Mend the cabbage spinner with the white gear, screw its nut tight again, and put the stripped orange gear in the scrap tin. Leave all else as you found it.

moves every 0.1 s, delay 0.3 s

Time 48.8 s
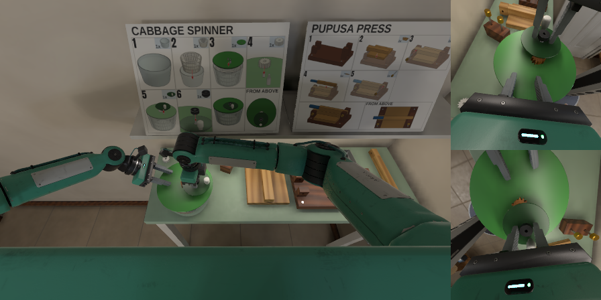C554 R474672336500600500524500597032e565612318 L448675342575566502503500400040e356596275 E500554

R501499500500557501500
R501500499500557501500
R501500499500557501500e490518481
R501499500500556501500
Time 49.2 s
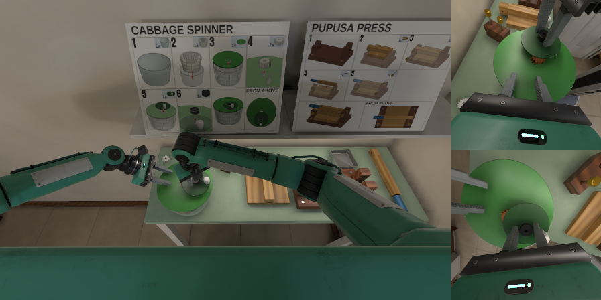C554 R474671336500600500585500553032e563621311 L448675342575566502503500400040e356596275 E500554

R501499500500556501500
R501500499500557500500
R500499499500557500500e483516477
R500499500501556501500
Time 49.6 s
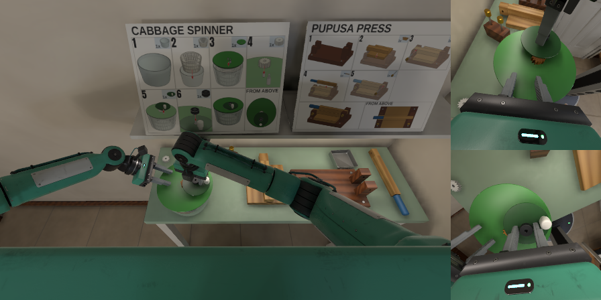C554 R474671336500600500591500459032e559630302 L448675342575566502503500400040e356596275 E500554

R501499500501557501500e482513475
R501499499500557501500
R501499500500543501500
R501500499500520500500
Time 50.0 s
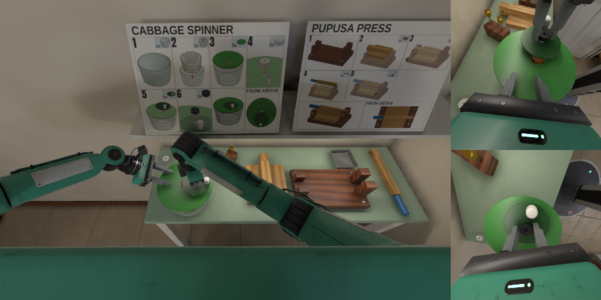C554 R474672336500600500527500404032e552638291 L448675342575566502503500400040e356596275 E500554

hold
R501500500501500500500
hold
hold
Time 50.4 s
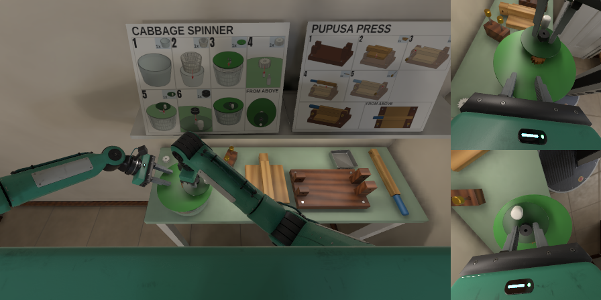C554 R474672336500600500477500403032e546642282 L448675342575566502503500400040e357596275 E500554

R501499499500500500468
hold
hold
hold
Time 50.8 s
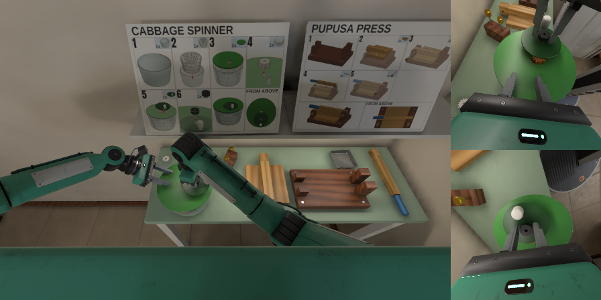C554 R474672336500600501477501403032e546642282 L448675342575566502503500400040e356596275 E500554

R501500500500490500500e505497509
R500500500500473499500
R500500500500458499500
R500500500500449499500e518487526
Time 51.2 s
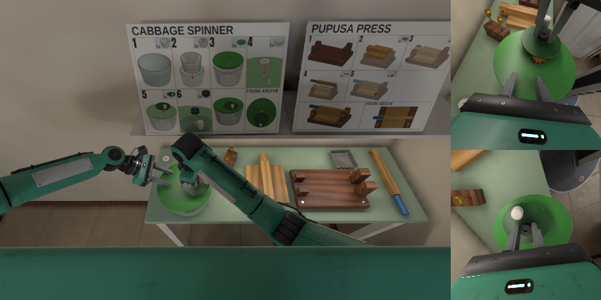C554 R474672336500600500479500402025e546642282 L448675342575566502503500400040e356596275 E500554

R500500499501445499500
R500500499501444499500
R500500499501443498500e515481527
R500501499501443498500
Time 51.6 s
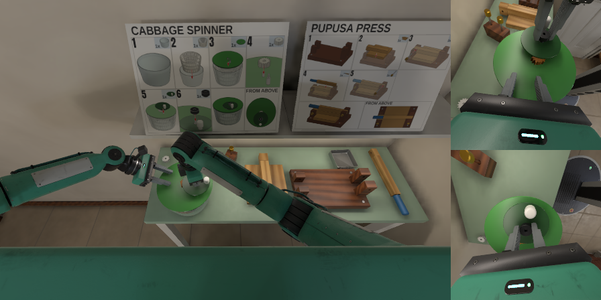C554 R474671336500600500543500410025e552638291 L447675342575566502503500400040e356596275 E500554

R501501499501444499500
R500501499501444499500
R501501499501444498500
R501501499501444498500e506477521
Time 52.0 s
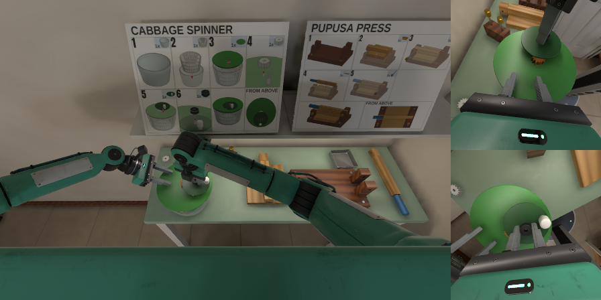C554 R474671336500600500597500475025e559630302 L447675342575566502503500400040e356596275 E500554

R501501499501444498500
R501502499501444498500
R501502499501444498500
R501502499501443498500
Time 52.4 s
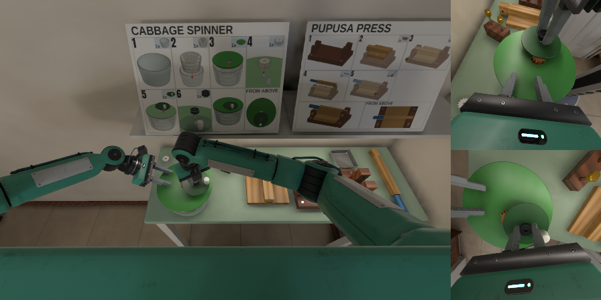C554 R474671336499600500582500557025e563621311 L447675342575566502503500400040e356596275 E500554

R501502499501444498500
R501502499501444498500
R502502499501452499500
R502502499501467499500
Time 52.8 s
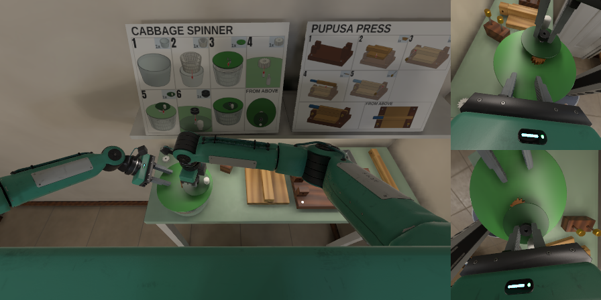C554 R474671336499600500510500599025e565612318 L447675342575566502503500400040e356596275 E500554

R502502500501481499510
R502502500501492499507
R500500499
hold
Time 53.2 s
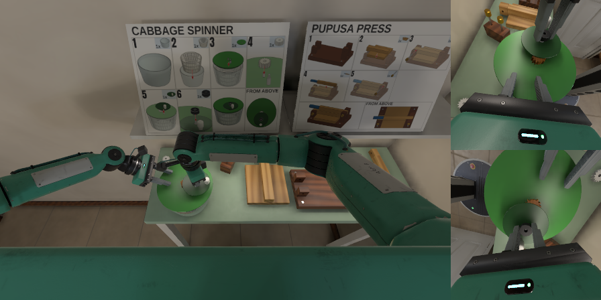C554 R474671336500600499451500587029e565606322 L448675342575566502503500400040e356596275 E500554

R500499499501514501500e500502499
R500499499500537501500
R501499500500552501500
R501499500500556501500
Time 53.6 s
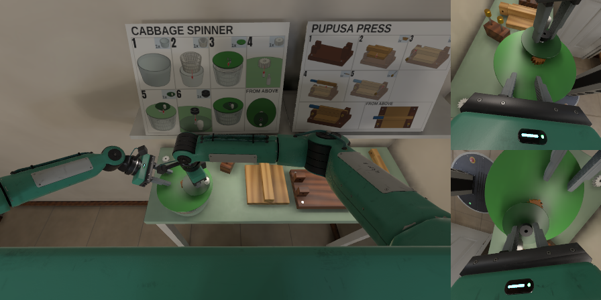C554 R474671336500600500450500586032e565605322 L448675342575566502503500400040e356596275 E500554

R501499499500557501500e497518488
R500500499500557501500
R500500500500557501500
R501499500500556501500
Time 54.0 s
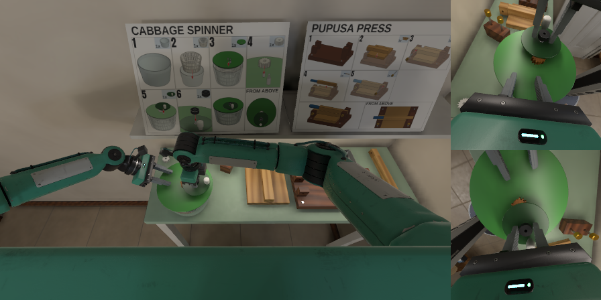C554 R474671336500600500525500597032e565612318 L448675342575566502503500400040e356596275 E500554

R501499499500556501500e493518483
R501499499500557501500
R501500500500557501500
R500500500500557501500e489519480
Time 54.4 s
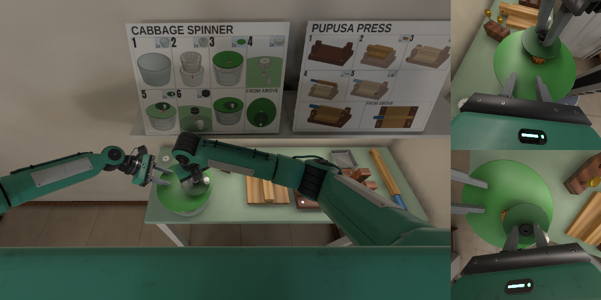C554 R474671336500600500590500544032e563621311 L448675342575566502503500400040e356596275 E500554

R500499500500557501500
R501499500500557501500
R501499499500556501500e485517477
R501499499500556501500
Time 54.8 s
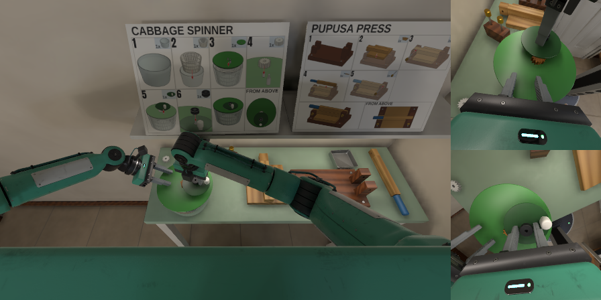C554 R474671336500600500591500459032e559629302 L448675342575566502503500400040e356596275 E500554

R501499500500556501500
R501499500500557501500e479512475
R501500499501544500500
R501500499501521500500
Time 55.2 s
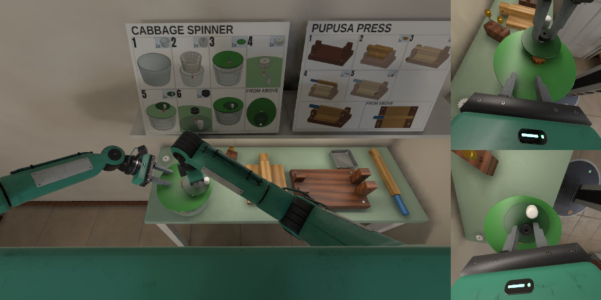C554 R474671336500600500527500404032e553637292 L448675342575566502503500400040e356596275 E500554

hold
hold
hold
hold
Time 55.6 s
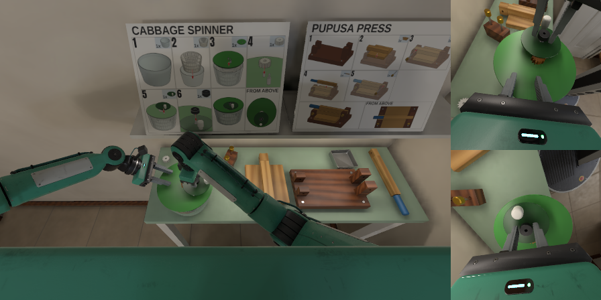C554 R474671336500600500476500403032e546641283 L448675342575566502503500400040e357596275 E500554

R500499500
hold
R500500500
hold
hold
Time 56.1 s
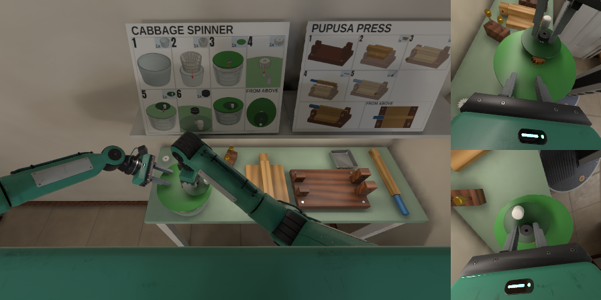C554 R474671336500600501477501403032e546641283 L448675342575566502503500400040e356596275 E500554

hold
R501499499
R501499498500500500468
hold
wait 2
